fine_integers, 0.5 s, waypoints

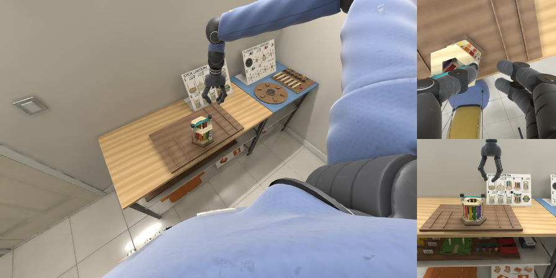R 755 -294 299, 0 1 -100, -13 -99 -1, 28, tips 0 -26 177, 15 24 179, -15 24 178. Base. Head -20 55. Camera 125 -31 886, 53 -19 -82, -34 -94 0
75540,-29395,29867,-31288,2058,-58,2759,0,-2576,17697,1517,2423,17851,-1517,2443,17819,0,0,0,-3464,9622

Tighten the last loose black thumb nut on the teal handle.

76965,-31711,32372,-31333,2055,16,4755,0,-3585,17699,1517,3413,17825,-1517,3431,17818,3,2,-3,-3438,9615
